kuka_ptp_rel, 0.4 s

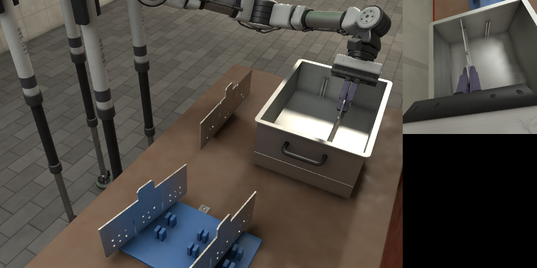R joints -28 71 66 75 78 86 61, 815 -205 146, -17 -66 -74, -97 25 0, 3. Torso joints 630. Base. Camera 662 -1046 688, -19 75 -63, 97 25 1

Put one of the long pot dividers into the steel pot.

GRIP(30.2)
